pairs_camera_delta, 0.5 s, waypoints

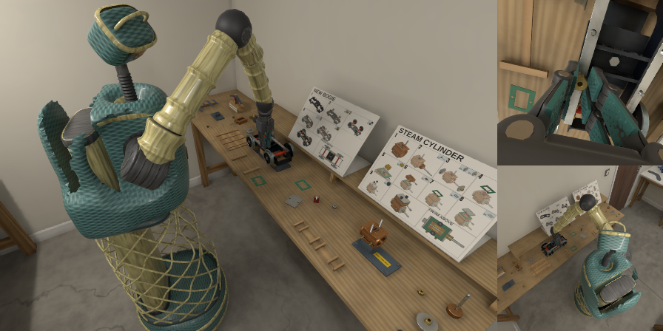R 88 -116 1435, 4 80 59, 90 -29 33, 16. Base. Camera 883, -4 -80 -60

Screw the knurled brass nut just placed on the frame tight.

position x=-1 y=-8 z=-5 rotation rx=-1.6 ry=-28.3 rz=-21.1 grip=+15 | base forward=+0 left=+0 turn_left=+0.0
